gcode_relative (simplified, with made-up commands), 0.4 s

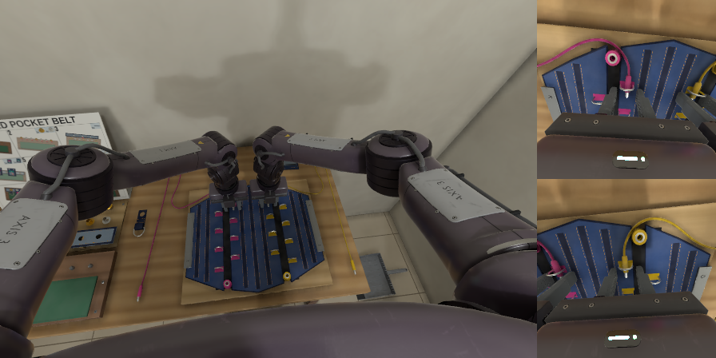R 525 -55 869, 1 0 -100, 1 -100 0, 34. L 524 67 870, 0 0 -100, 0 -100 0, 34. Base. Camera 130 -8 1590, 56 -7 -82, -12 -99 0

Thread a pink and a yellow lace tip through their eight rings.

T1 G91 G1 X0.0 Y-0.5 Z-0.2 A0.0 B0.0 C0.0 S0.3
T2 G91 G1 X-0.6 Y-0.1 Z0.7 A0.0 B-0.4 C0.0 S0.3
